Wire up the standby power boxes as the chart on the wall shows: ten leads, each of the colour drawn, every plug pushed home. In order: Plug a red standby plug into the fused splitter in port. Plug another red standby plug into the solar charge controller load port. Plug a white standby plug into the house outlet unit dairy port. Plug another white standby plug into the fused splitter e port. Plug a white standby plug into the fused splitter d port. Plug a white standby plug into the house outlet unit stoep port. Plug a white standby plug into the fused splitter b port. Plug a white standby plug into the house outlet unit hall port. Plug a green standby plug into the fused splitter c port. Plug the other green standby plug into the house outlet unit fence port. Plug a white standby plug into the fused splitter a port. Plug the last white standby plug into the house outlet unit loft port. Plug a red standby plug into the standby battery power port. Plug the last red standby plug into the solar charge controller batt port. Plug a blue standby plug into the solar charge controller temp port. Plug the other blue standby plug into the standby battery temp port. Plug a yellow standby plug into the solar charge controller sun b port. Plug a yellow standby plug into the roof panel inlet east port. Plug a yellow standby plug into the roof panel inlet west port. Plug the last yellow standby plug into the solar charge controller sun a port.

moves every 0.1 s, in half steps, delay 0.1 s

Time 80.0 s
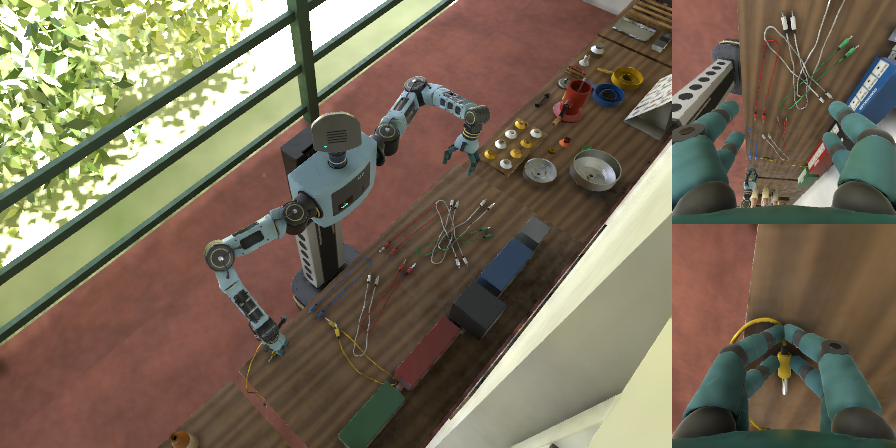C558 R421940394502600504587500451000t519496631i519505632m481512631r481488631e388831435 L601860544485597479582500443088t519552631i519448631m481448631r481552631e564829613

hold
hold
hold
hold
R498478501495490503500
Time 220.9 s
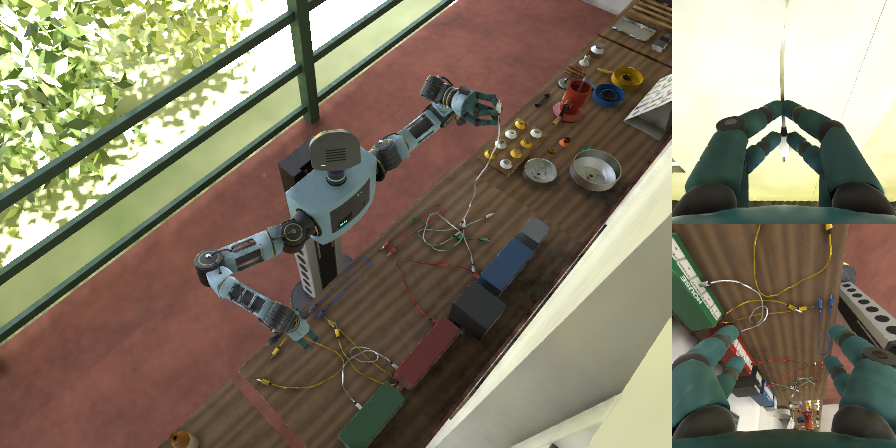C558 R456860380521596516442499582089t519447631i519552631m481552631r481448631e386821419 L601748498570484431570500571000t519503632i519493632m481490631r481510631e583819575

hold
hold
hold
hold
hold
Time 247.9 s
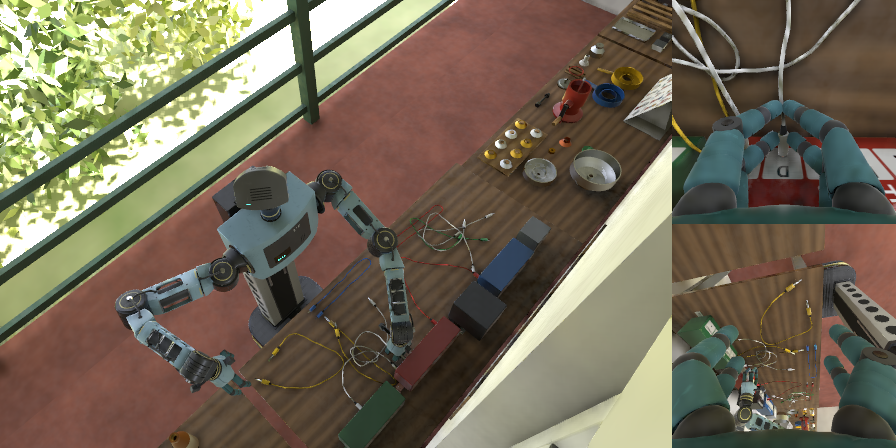C558 R403860347522596516442499581089t519447631i519552631m481552631r481448631e333821386 L535933384500600500570500571000t519506632i519491632m481489631r481510630e522855457

L515498490
L515500490
L513500491
L510500493
hold
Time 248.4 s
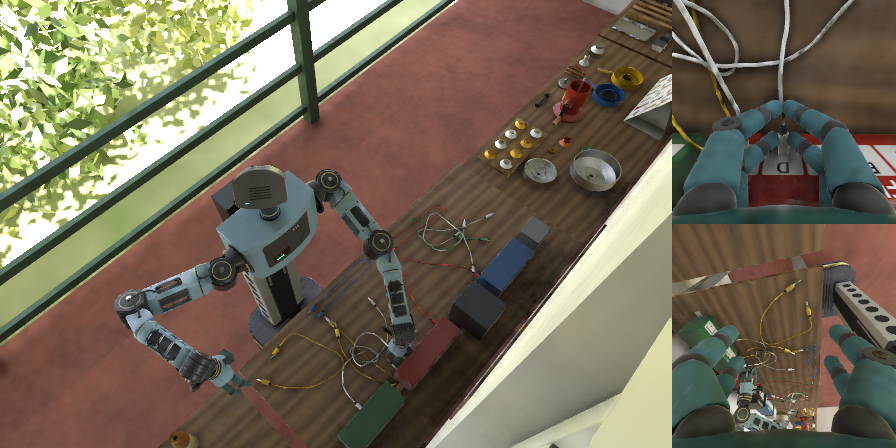C558 R403860347522596516442500581089t519447631i519552631m481552631r481448631e333821386 L536933383500600500570500571000t519506632i519491632m481489631r481510630e519855454

hold
hold
hold
hold
R522510504500506500500t500512500i500489500m500487500r500512500 L504500499t500480487i500531480m500528483r500474484
R546522510500514500500 L501500502t500505498i500504496m500503497r500498498
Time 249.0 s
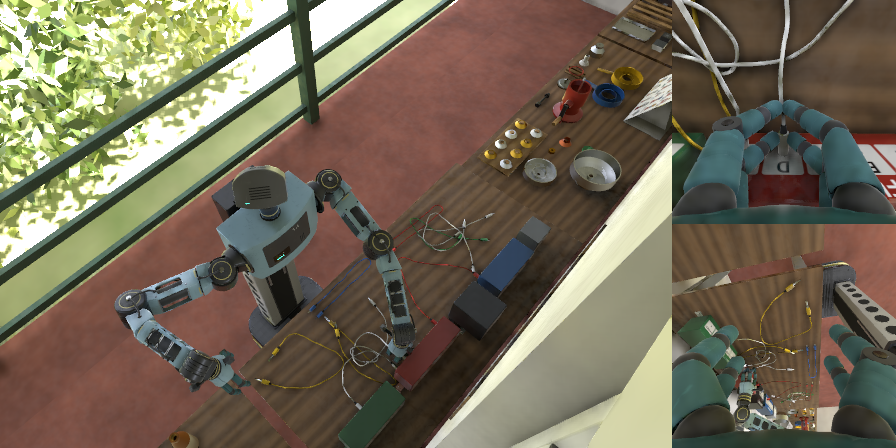C558 R403860347522596516442500581089t519447631i519552631m481552631r481448631e333821385 L536932383500600500570500571000t519506632i519491632m481489631r481510630e518855454

R573536516499538503500t500512500i500489500m500488500r500512500 L501500504t500531501i500470501m500471502r500530503
R588544520498562504500t500512500i500489500m500488500r500512500 L501496504t500543500i500456500m500460501r500541501
R589542525497588507500t500512500i500489500m500488500r500512500 L497484507t500537499i500458499m500461499r500539499
R580538526497602507500t500512500i500489500m500488500r500512500 L491468511i500477497m500478497r500521497
R570534525499612506500t500512500i500488500m500488500r500512500 L472450523m500480497r500508498
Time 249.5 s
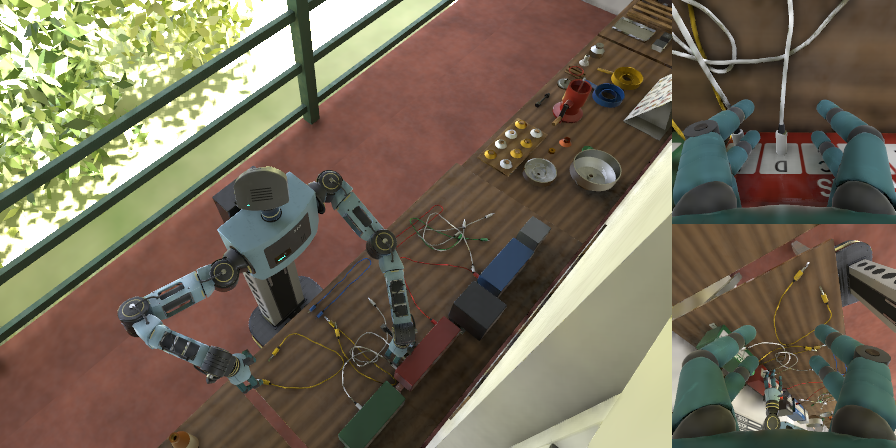C558 R417867349522597509468499595053t519467631i519536631m481534631r481465631e337822380 L537932384500600500570500572073t519546633i519457633m481463633r481544633e521854456

R565532521499614506500t500507500i500488500m500489500r500512500 L457434541500502500500i500495499m500480497r500502500
R561530519501616504500t500505500i500494500m500495500r500505500 L456424578500508500500m500482497e577466590
R561530522501616504500t500503500i500494500m500496500r500505500 L469420615499516498500i500499500m500498500e585458616
R557528527503616505500t500504499i500495498m500495499r500505499 L491416641496530498500m500505501
R551528533503616505500t500509497i500486496m500487496r500513496 L508414651496544498500i500501500
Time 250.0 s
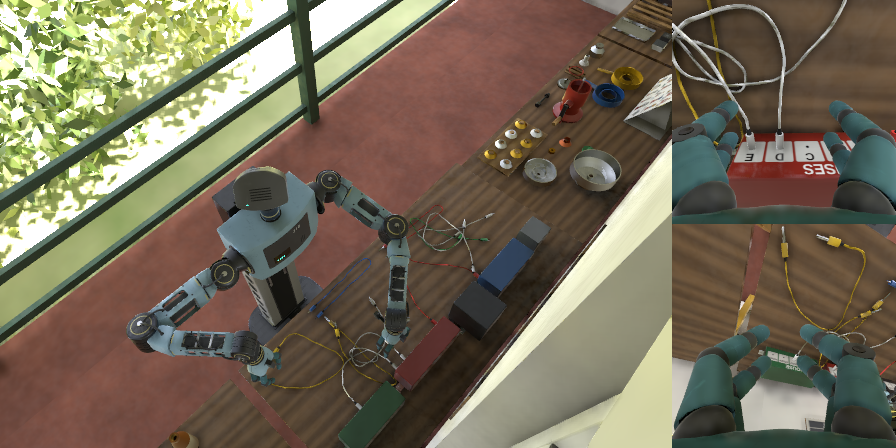C558 R430874353517598492546499589028t519479631i519523632m481522631r481478631e345827369 L530920393502600499572499569089t519552631i519447631m481441630r481552631e534849469

R545528538505616504500t500501500i500498500m500499500r500501500 L519412654493556497500
R537530540505616504500t500498501m500503501r500497501 L522412651492566496500
R533530543507616503500e579544459 L522412651492570496500
R530530545508616502500e575544469 L524410650491572497500
R530530545507616500500e570538475 L525410652490574499500
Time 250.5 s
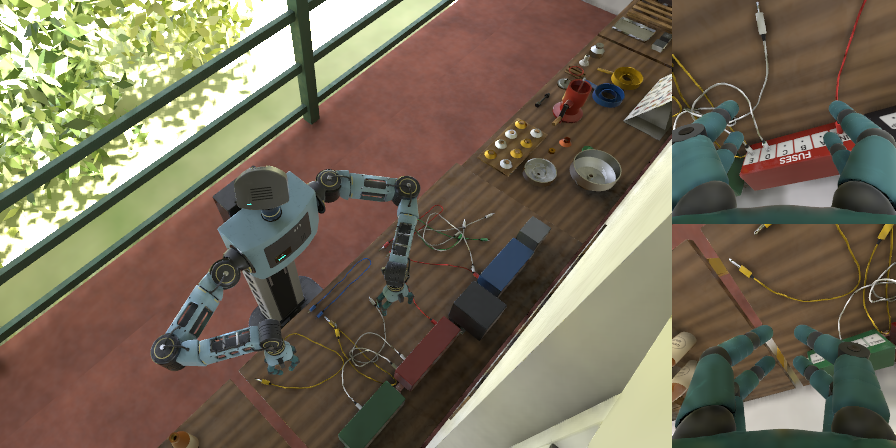C558 R439880360504599488596499528021t519481631i519518631m481518631r481482631e361838357 L534902423504600491593500537088t519552631i519448631m481447631r481552631e544840503

R528530546507616500500 L527412651490574499500
R528530546506616498500 L527412651488574501500
R528530546507616496500 L526412649488574501500
R527530544506616494500 L524410647489574502500
R527530544506616494500 L524410647491572504500
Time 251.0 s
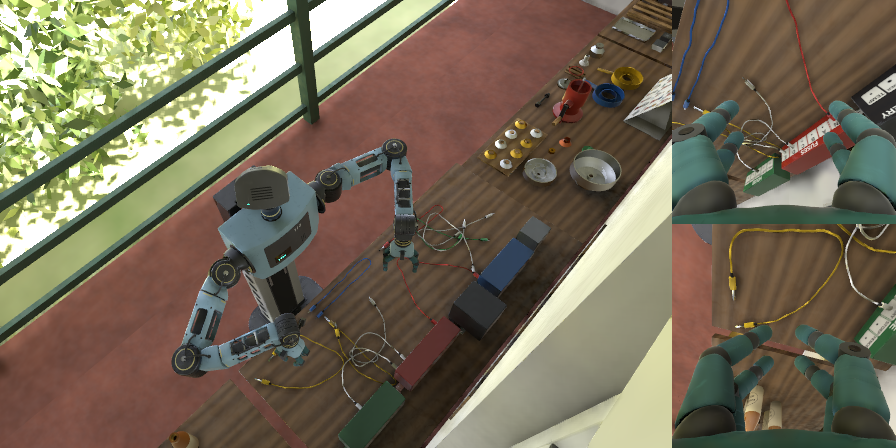C558 R445887369496600493586500449022t519481631i519519631m481519631r481481631e374846353 L540884453498598481599500487088t519552631i519448631m481447631r481552631e533832539

R526530543504616492500 L524410647492564506500
R527530544504616492500 L525412645492552506500e418502572
R527530544503616491500 L521422628493538504500
R527530544501614490500 L516434610
R526532545501614490500e530530509 L510452583499512503500
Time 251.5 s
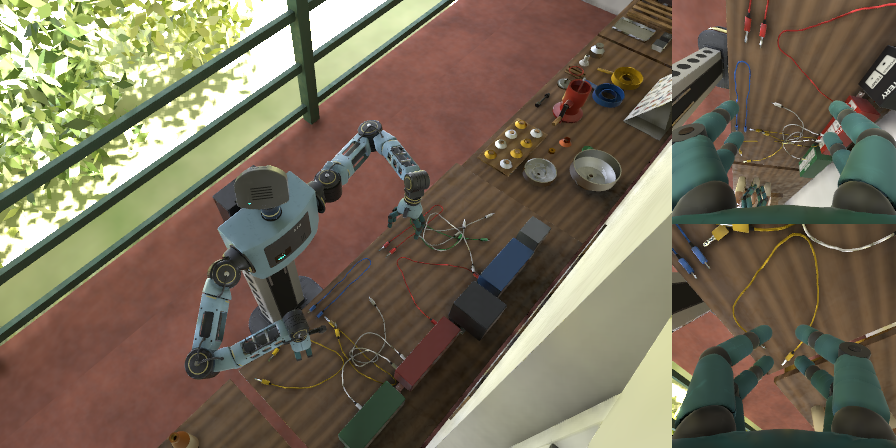C558 R451893378497600499522500402022t519481631i519519631m481519631r481481631e381853354 L545867482487597477586499448088t519552631i519448631m481448631r481552631e515831559

R527534547499616491500 L507464558
R532538555499616491500 L503478534
R538544564497612492500
R542548570496590493500e566576537
R542548570497566495500e564610570
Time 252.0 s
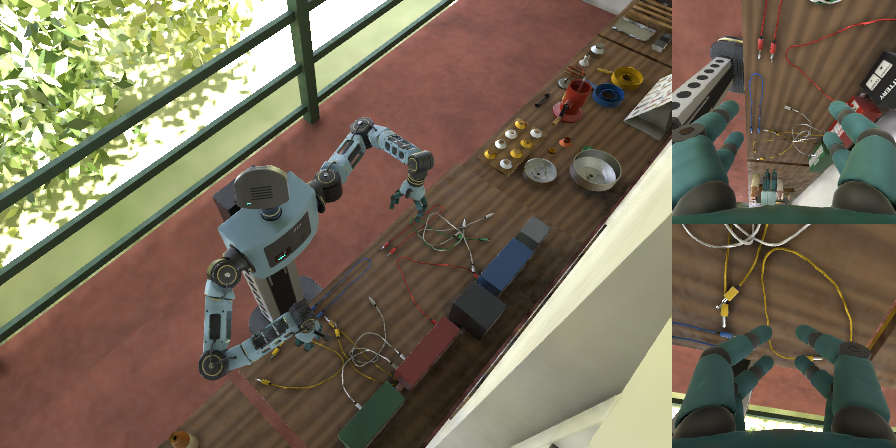C558 R458900388502600498444499417022t519481631i519519631m481519631r481481631e390861356 L547860493485596478583500444088t519552631i519448631m481448631r481552631e510831562

R536540560498540497500e549604573
R526528545e534576561
R512516525e519540535
R503508512
hold
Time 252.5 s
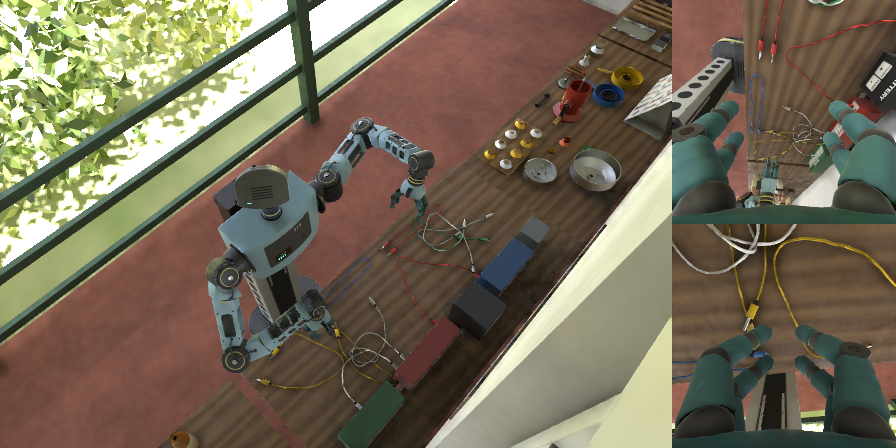C558 R465908399503600496422499437022t519481631i519519631m481519631r481481631e399878367 L547860494485596478583500444088t519552631i519448631m481448631r481552631e510831562

hold
hold
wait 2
L494500499
hold
hold
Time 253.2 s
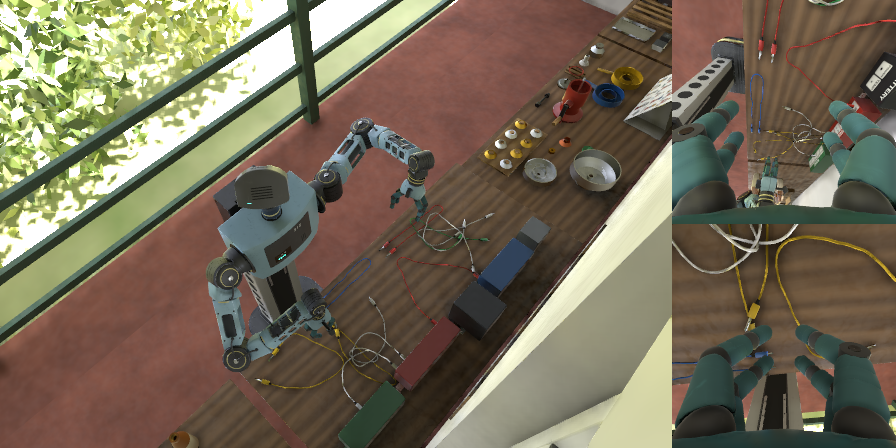C558 R465908399503600496422499437022t519481631i519519631m481519631r481481631e400878368 L547860493485596478583500444088t519552631i519448631m481448631r481552631e510831562

hold
hold
B501503500
B502510500
B504521500
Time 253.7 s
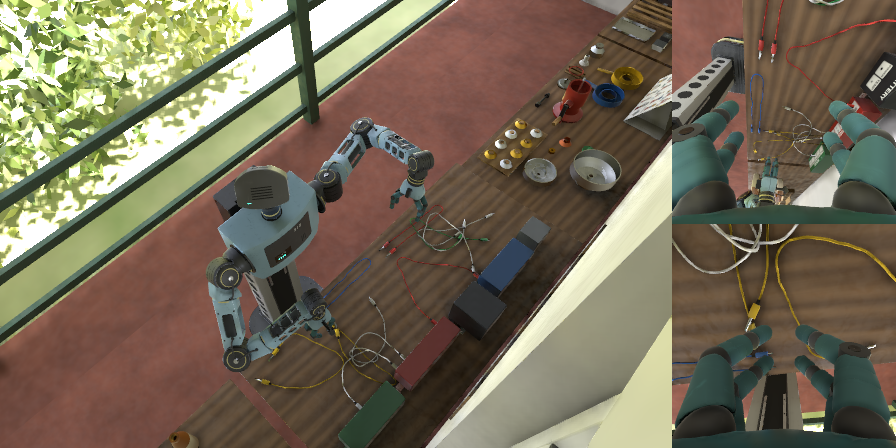C558 R466908400503600496422500437022t519481631i519519631m481519631r481481631e400878368 L547860494485596478583500444088t519552631i519448631m481448631r481552631e510831562

B507532500
R504498507 B510542501
B511549501
B512554500
B513557500
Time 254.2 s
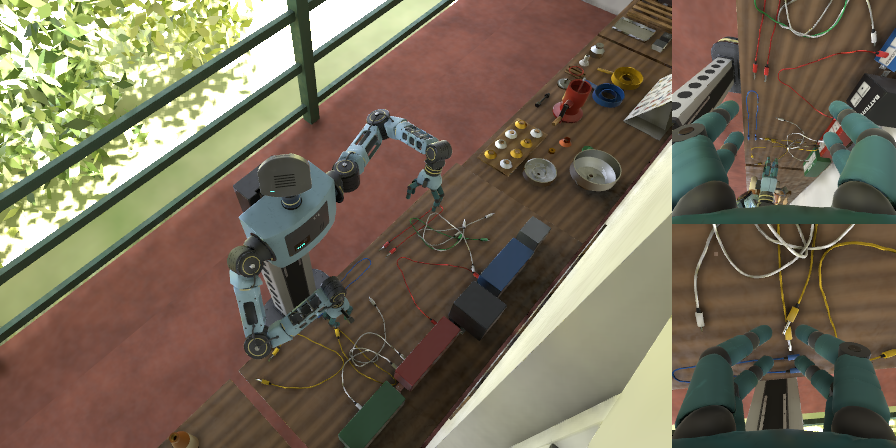C558 R484908412503600496422500437022t519481631i519519631m481519631r481481631e416878379 L565860506485596478583500444088t519552631i519448631m481448631r481552631e526831573

B513558501
B512555501
B511551500
L493496497 B510545500
R493500497 B508536500
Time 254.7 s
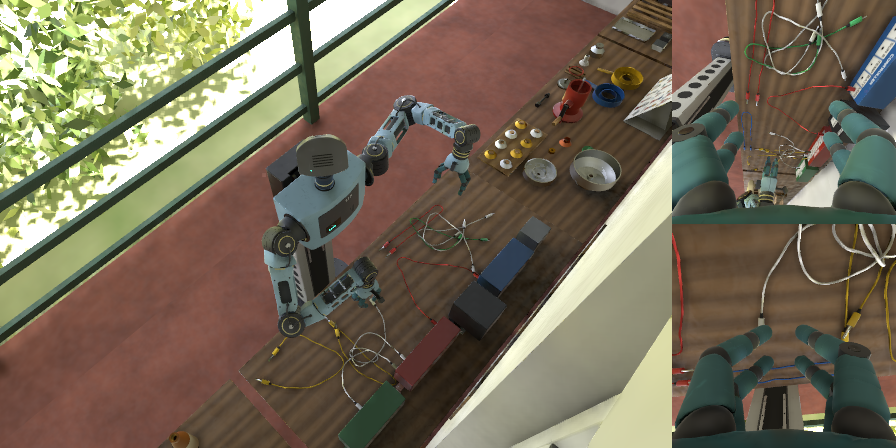C558 R510908429503600495422499437022t519481631i519519631m481519631r481481631e442878395 L591860523485596478583500444088t519552631i519448631m481448631r481552631e551831590

B506526501
B504515501
hold
hold
hold
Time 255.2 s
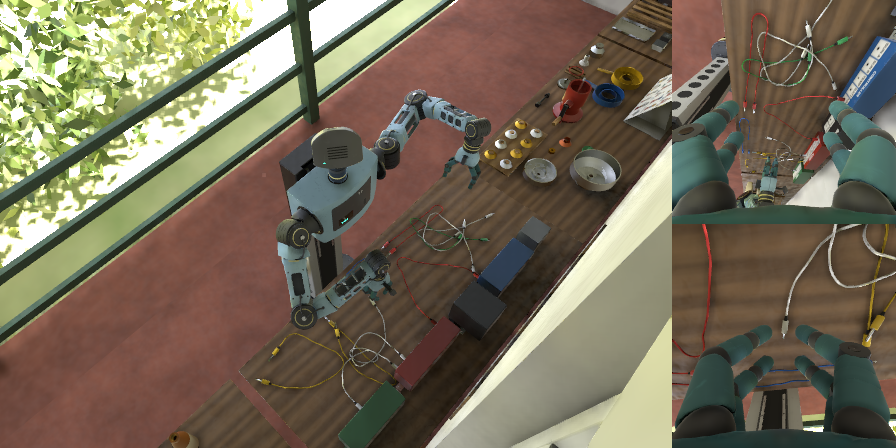C558 R518908434503600496422499437022t519481631i519519631m481519631r481481631e452878402 L599860528485596478583500444088t519552631i519448631m481448631r481552631e562831597

hold
hold
hold
hold
hold
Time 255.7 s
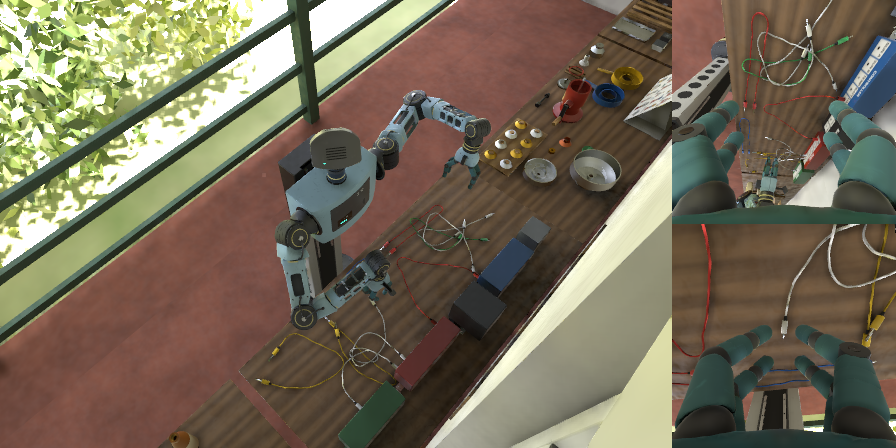C558 R518908434503600495422499437022t519481631i519519631m481519631r481481631e453878402 L599860528485596478583500444088t519552631i519448631m481448631r481552631e562831596

R496518498500502500500
R498540497500506500500
R497570495500512500500
R497588492501516497500
R496592491501516497500
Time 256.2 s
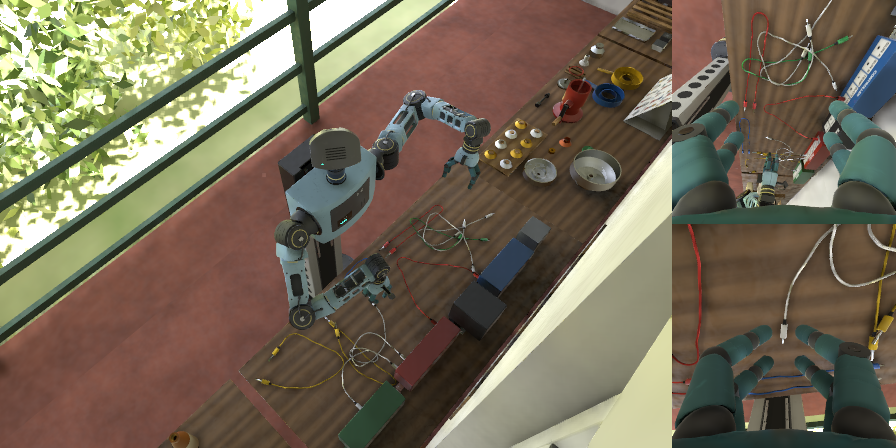C558 R518916433502600496420499440022t519481631i519519631m481519631r481481631e451880403 L599860528485596478583500444088t519552631i519448631m481448631r481552631e562831596

R494586492501514497500
R494570492
R495550496
R496530498
hold
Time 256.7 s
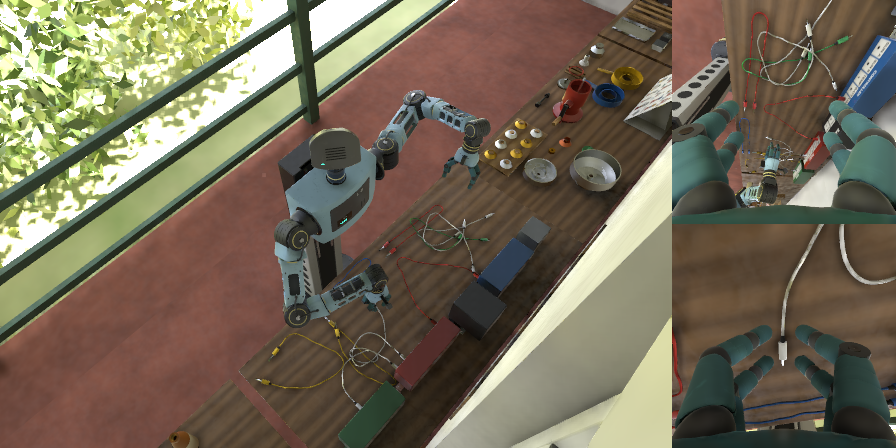C558 R518931432503600496416500446022t519481631i519519631m481519631r481481631e446883406 L599860528485596478583500444088t519552631i519448631m481448631r481552631e562831596

hold
hold
hold
R497508502
R496516505
R497528507500502500500
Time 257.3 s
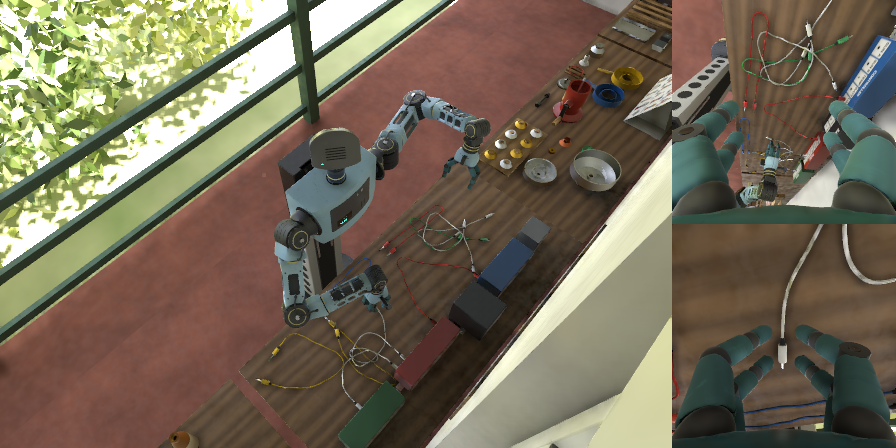C558 R518932432503600496416500446022t519481631i519519631m481519631r481481631e445883406 L599860528485596478583500444088t519552631i519448631m481448631r481552631e562831596

R497534507e496516519
R496534505e492520524
R497530502e491520526
R497520502e493516522
R498514501e495512518
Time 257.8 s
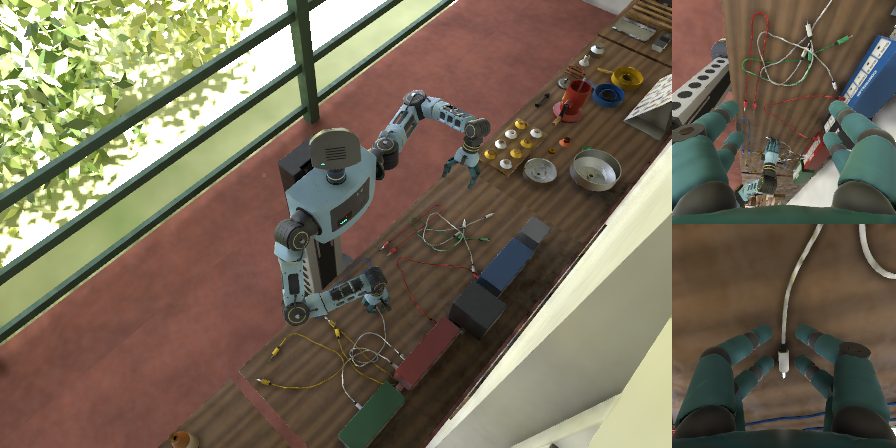C558 R517938433503600496415500447022t519481631i519519631m481519631r481481631e444886410 L599860528485596478583500444088t519552631i519448631m481448631r481552631e562831596

Re496508512
hold
R497502499
hold
hold
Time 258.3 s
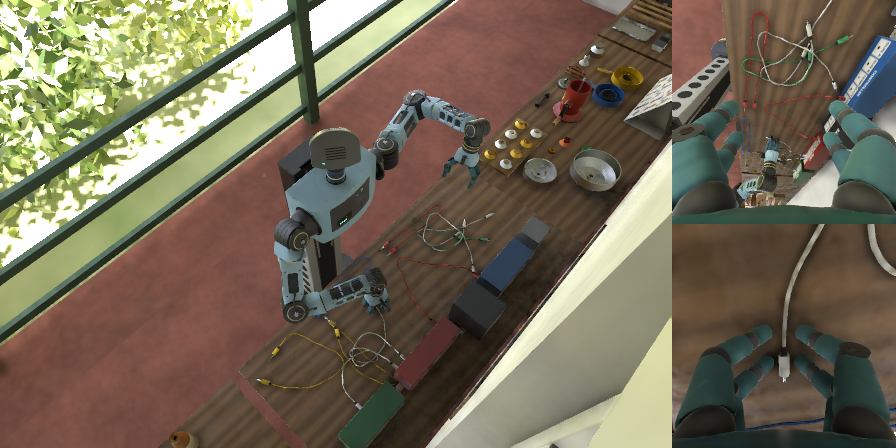C558 R517940433503600496415500447022t519481631i519519631m481519631r481481631e443888412 L599860528485596478583500444088t519552631i519448631m481448631r481552631e562831596

Rt500505500i500495500m500495500r500505500
hold
Rt500505500i500495500
Rt500505500i500495500m500495500r500505500
Rt500505500i500495500m500495500r500505500
Rt500505500i500495500r500505500
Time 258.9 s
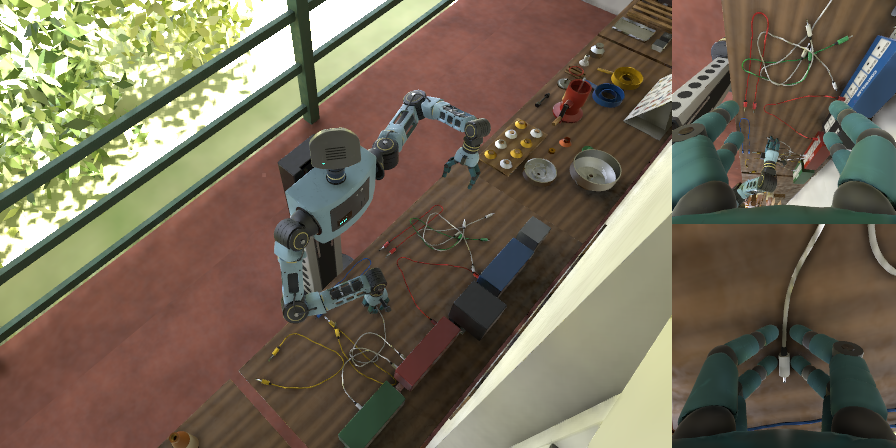C558 R517940433503600496415500447008t519488631i519513631m481514631r481486631e443888412 L599860528485596478583500444088t519552631i519448631m481448631r481552631e562831596

Rt500505500i500495500m500495500r500505500
Rt500505500i500495500m500499500r500501500
Rt500505500i500495500m500500499
Rt500506500i500494500
Rt500507499i500493499
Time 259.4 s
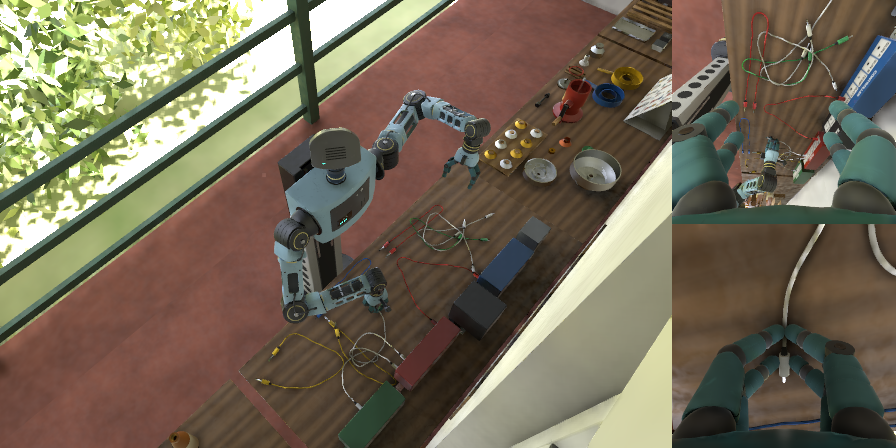C558 R517940433503600496415500447000t519493632i519508632m481513631r481487631e443888412 L599860528485596478583500444088t519552631i519448631m481448631r481552631e562831596

Rt500504498i500495498m500499500r500502499
Rt500511494i500484492m500488496r500513495
Rt500517491i500475486m500478491r500522490
Rt500521488i500469481m500473486r500527485
hold
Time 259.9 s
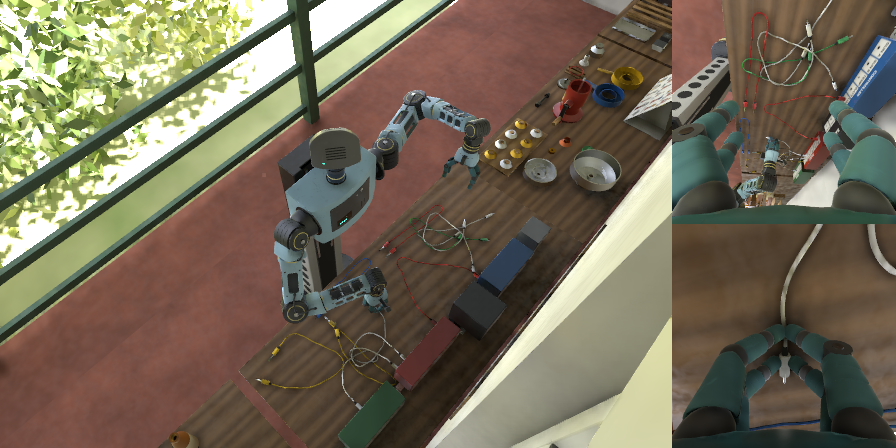C558 R517940433503600496415500447000t519495632i519508633m481511631r481490631e443888412 L599860528485596478583500444088t519552631i519448631m481448631r481552631e562831596

hold
Ri500470481
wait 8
R497486499
R498466497
R497436488500496500500
R495414472500488500500
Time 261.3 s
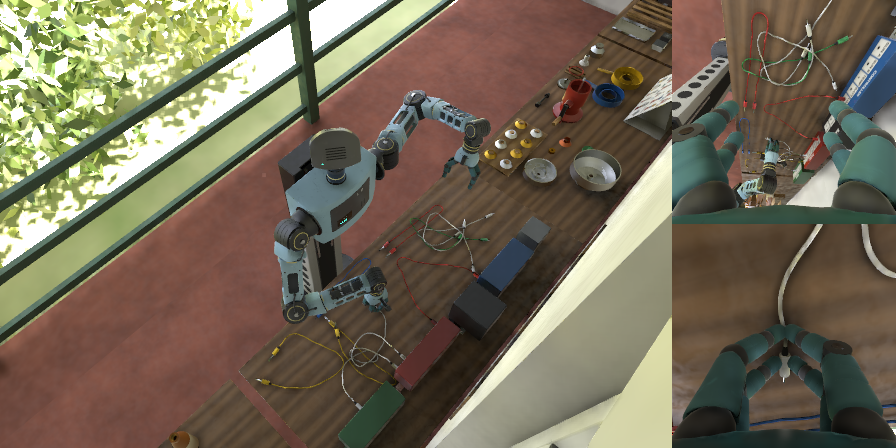C558 R517937432503600496415500447000t519495632i519507632m481511631r481490630e443887412 L599860528485596478583500444088t519552631i519448631m481448631r481552631e562831596

R487404441500462500500
R478406414500434500500
R466430400498410501500
R460456397498394501500
R455476400500386500500e435420447
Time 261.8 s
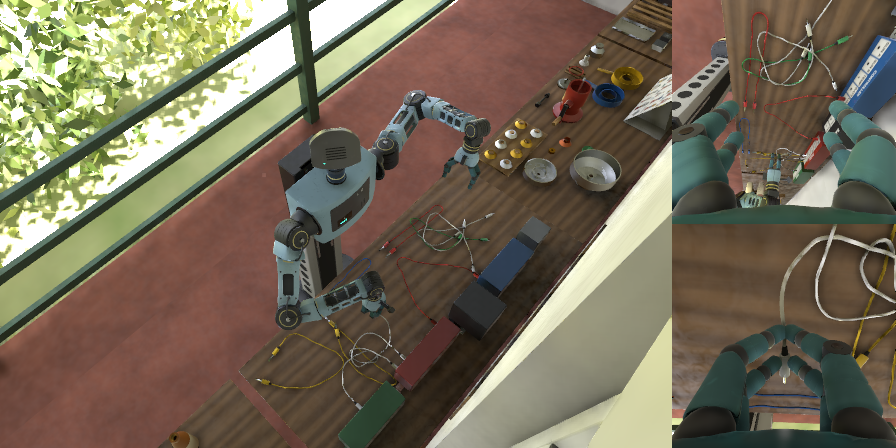C558 R514920419505600497441500420000t519496632i519506632m481511631r481490630e440879403 L599860528485596478583500444088t519552631i519448631m481448631r481552631e562831596

R452488404500382500500e435422457
R452492407500382500500e439424466
R453494409500382500500
R453496409500382500500
R453496409500382500500
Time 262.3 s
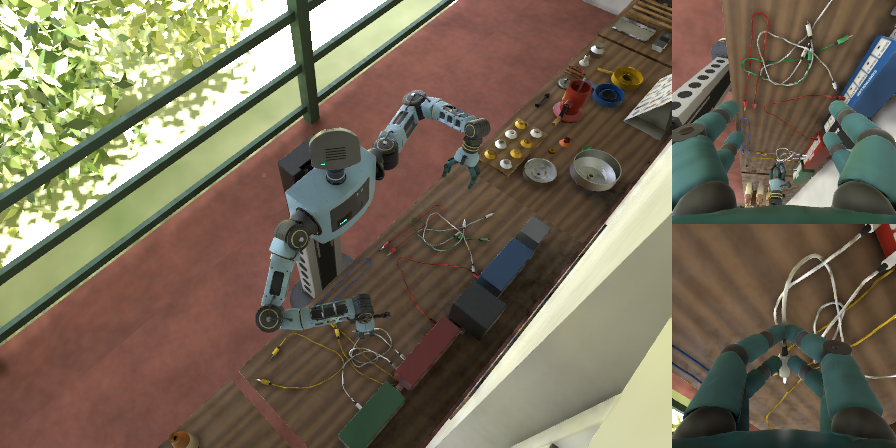C558 R506918401505600501511500401000t519496631i519506632m481511631r481490630e427864394 L599860528485596478583500444088t519552631i519448631m481448631r481552631e562831596

R451498410500382500500
R449500409500382500500
R447504410500382500500
R448508412499382498500
R448510415499382498500
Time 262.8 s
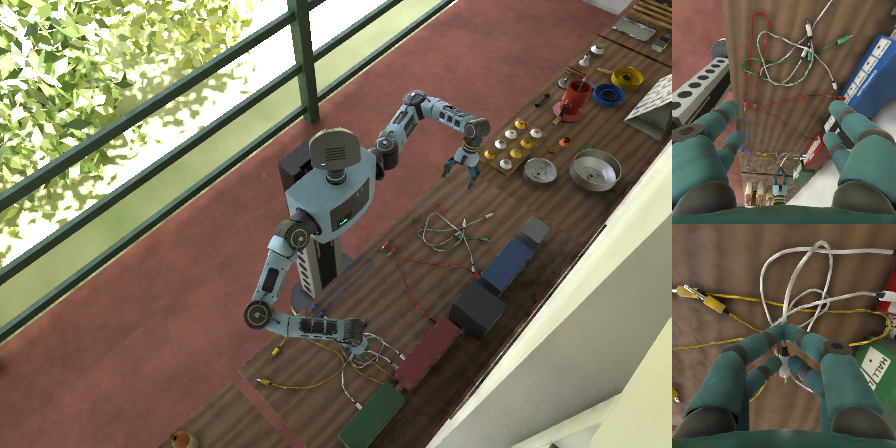C558 R495918381503600505585501447000t519496631i519506632m481511631r481490630e420855393 L599860528485596478583500444088t519552631i519448631m481448631r481552631e562831596

R446512416499380498500
R444512417498380501500
R442514414498380501500
R438516407498382501500
R435520397498388501500
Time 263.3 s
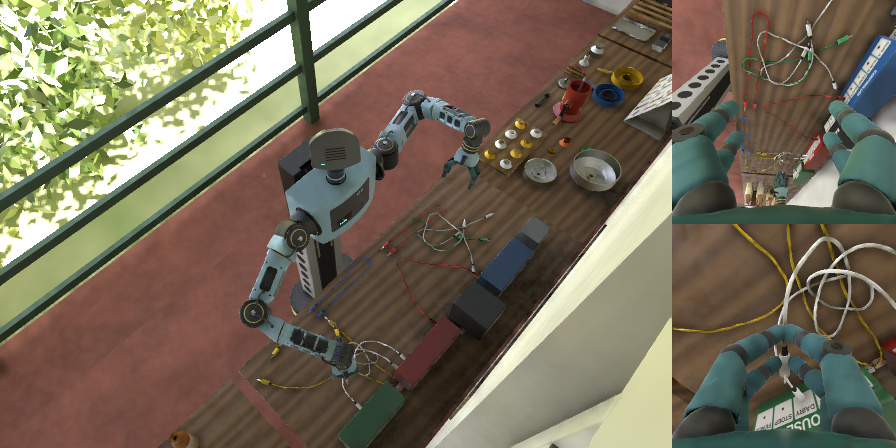C558 R484921363498600506596500528000t519496631i519506632m481511631r481490630e417851392 L599860528485596478583500444088t519552631i519448631m481448631r481552631e562831596

R447530386498410501500
R470538383498434501500
R500544399498462501500
R522542422
R530534448
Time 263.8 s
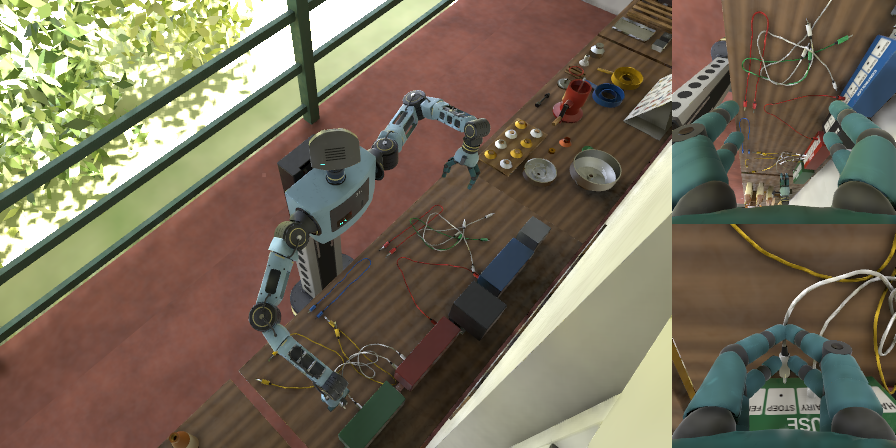C558 R477928341496600505569499572000t519496631i519506632m481511631r481490630e424855391 L599860528485596478583500444088t519552631i519448631m481448631r481552631e562831596

R527522468
R516512484
hold
hold
hold
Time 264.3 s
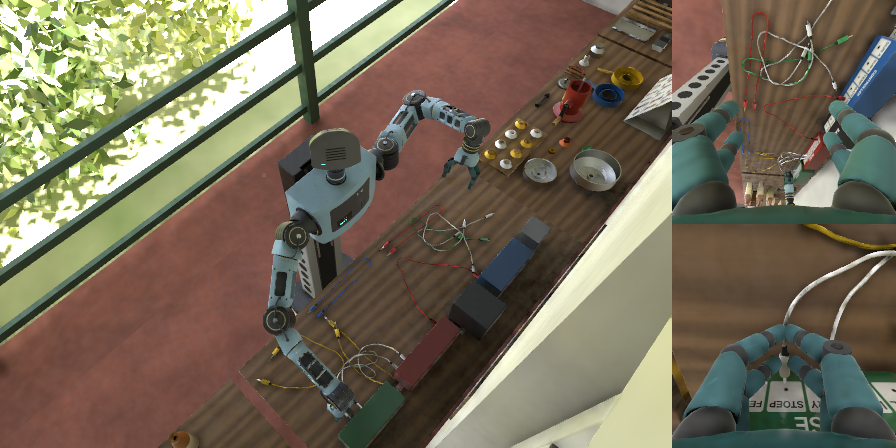C558 R481932335495600504568500573000t519496631i519506632m481511631r481490630e435859389 L599860528485596478583500444088t519552631i519448631m481448631r481552631e562831597

hold
hold
hold
R501498502
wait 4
R503498501503502501500
R506496501
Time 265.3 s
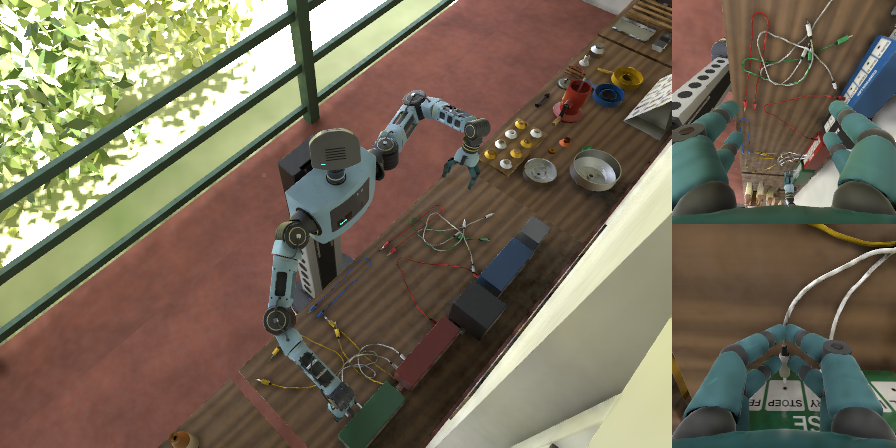C558 R482932335495600504568500573000t519496631i519506632m481511631r481490630e435859389 L599860528485596478583500444088t519552631i519448631m481448631r481552631e562831597

R508496497504504502500
R505496497
R505498497
R507498496
R506498494
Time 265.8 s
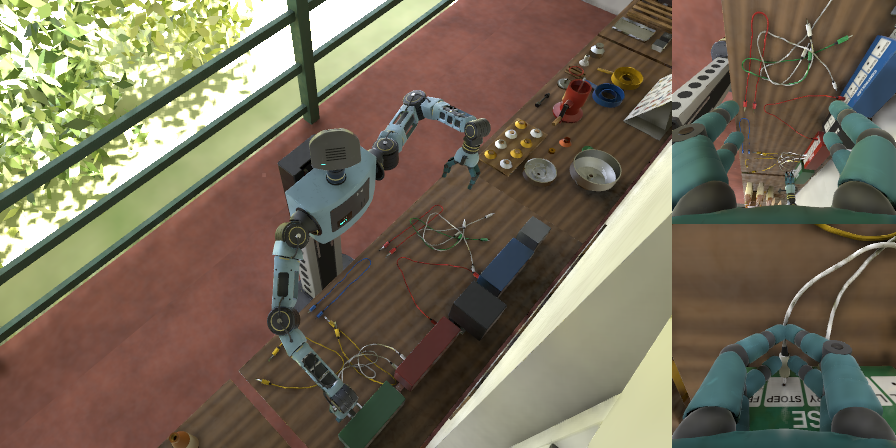C558 R483932335494600506570500572000t519496631i519506632m481511631r481490630e439859389 L599860528485596478583500444088t519552631i519448631m481448631r481552631e562831596

R506498494
hold
hold
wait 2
R503498498
R504498495
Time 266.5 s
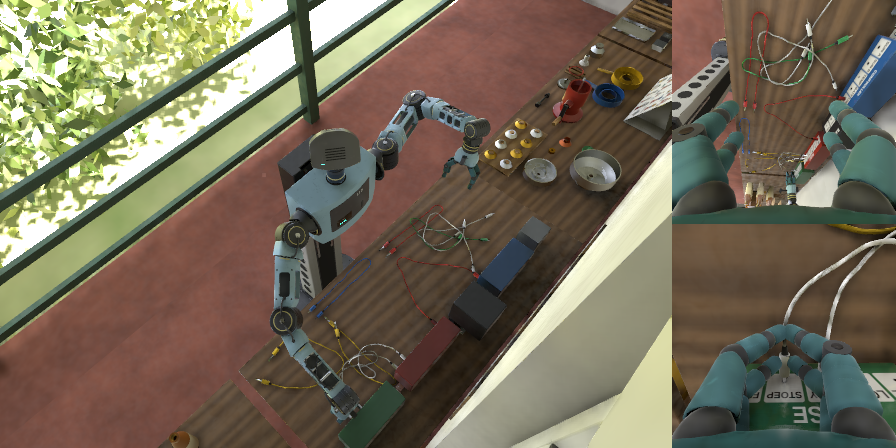C558 R484931334494600506570500572000t519496631i519506632m481511631r481490631e441859389 L599860528485596478583500444088t519552631i519448631m481448631r481552631e562831596

R507498493
R507500493
hold
R503500498
hold
